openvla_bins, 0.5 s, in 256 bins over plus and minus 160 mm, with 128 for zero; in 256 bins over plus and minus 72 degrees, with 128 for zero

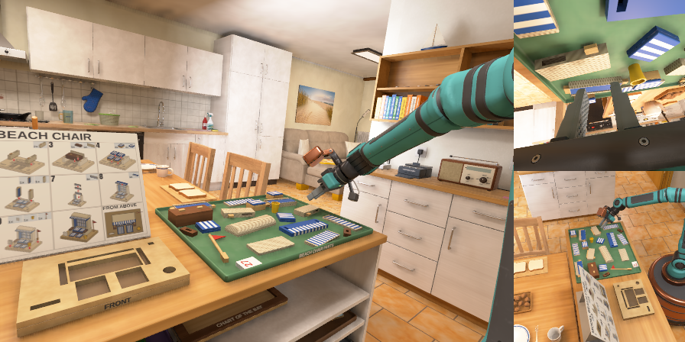R 203 90 982, -58 57 58, -67 7 -74, 28. Base. Camera 1136, 9 -98 -18

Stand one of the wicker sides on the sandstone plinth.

127 139 130 129 128 128 65 128 128 128
